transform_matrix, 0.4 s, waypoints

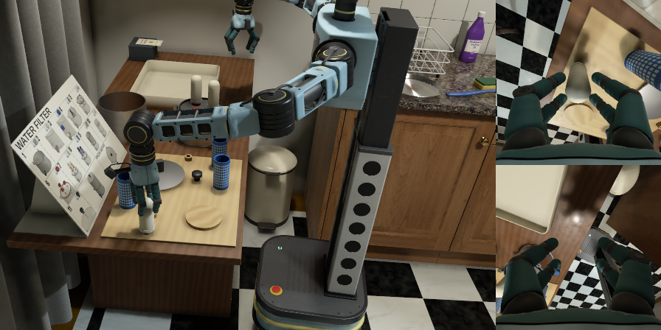R 379 -295 1042, 0 1 -100, -87 -49 0, 55, tips 18 -36 131, 19 36 131, -19 36 131, -19 -36 131. L 510 510 901, -1 -1 -100, 51 -86 0, 35, tips 19 26 131, 19 -25 131, -19 -25 131, -19 25 131. Base. Camera 193 1479 1681, 6 -84 -54, -99 -12 7
right matrix: 0.485 -0.874 0.002 0.379 -0.874 -0.485 0.006 -0.295 -0.004 -0.005 -1.000 1.042; gripper: 0.055; thumb: 0.018 -0.036 0.131; index: 0.019 0.036 0.131; middle: -0.019 0.036 0.131; ring: -0.019 -0.036 0.131
left matrix: 0.862 0.507 -0.006 0.510 0.506 -0.862 -0.008 0.510 -0.009 0.004 -1.000 0.901; gripper: 0.035; thumb: 0.019 0.026 0.131; index: 0.019 -0.025 0.131; middle: -0.019 -0.025 0.131; ring: -0.019 0.025 0.131
base: 0.000 0.000 0.000

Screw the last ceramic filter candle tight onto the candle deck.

right matrix: 0.485 -0.874 0.003 0.379 -0.874 -0.485 0.007 -0.295 -0.005 -0.006 -1.000 1.042; gripper: 0.056; thumb: 0.018 -0.035 0.131
left matrix: 0.862 0.507 -0.002 0.510 0.507 -0.862 -0.006 0.511 -0.005 0.004 -1.000 0.893; gripper: 0.030; thumb: 0.019 0.021 0.131; index: 0.019 -0.021 0.131; middle: -0.019 -0.022 0.132; ring: -0.019 0.020 0.131
